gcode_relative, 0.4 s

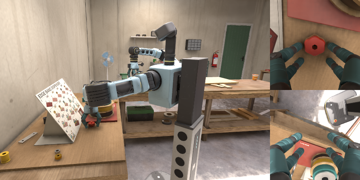R 401 -94 1071, 0 0 -100, -93 37 0, 50, tips 19 -33 131, 19 33 131, -19 32 131, -19 -33 131. L 371 357 856, 0 0 -100, -55 -83 0, 50, tips 19 33 132, 19 -33 131, -19 -32 131, -19 33 131. Base. Camera -389 917 1322, 59 -77 -26, -79 -61 2

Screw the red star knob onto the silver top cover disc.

T1 G91 G1 X0.0 Y0.0 Z0.0 A0.0 B0.0 C0.0 S49.7
T2 G91 G1 X0.1 Y0.0 Z-0.6 A0.0 B0.0 C0.0 S29.9
T2 M100 (thumb) 0.0 -12.7 -0.5
T2 M100 (index) 0.0 12.2 -0.2
T2 M100 (middle) 0.0 11.5 -0.1
T2 M100 (ring) 0.0 -12.3 0.0
